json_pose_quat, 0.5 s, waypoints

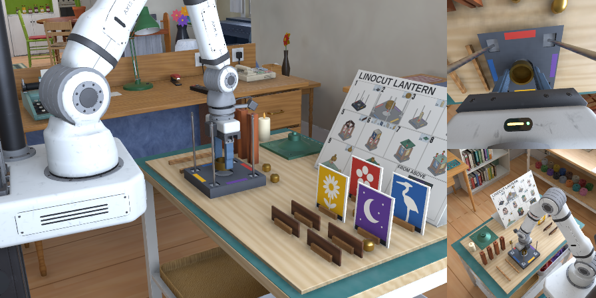R 431 135 887, 0 0 -100, 10 -99 0, 49. Base. Camera -30 -1060 1368, 34 88 -33, 93 -37 -3
{"arm": {"position": [0.431, 0.135, 0.887], "rotation": [0.001, 0.999, 0.051, -0.001], "gripper": 0.049}, "base": [0.000, 0.000, 0.000]}

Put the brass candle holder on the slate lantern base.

{"arm": {"position": [0.430, 0.132, 0.882], "gripper": 0.039}}
